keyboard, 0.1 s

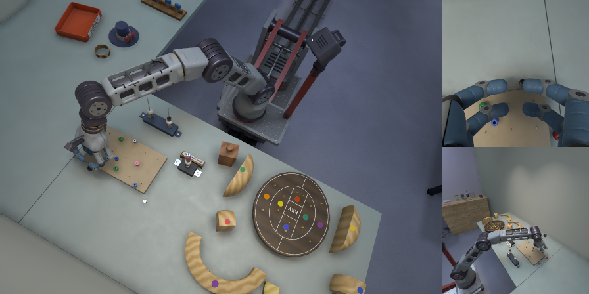R -309 911 337, -21 91 -35, -85 0 52, 19, tips 18 -17 130, 18 18 131, -18 17 131, -18 -17 131. Base. Camera 1781, 11 91 41, 99 -12 0

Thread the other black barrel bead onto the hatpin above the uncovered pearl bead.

> a8 f8 s6 q1 x1
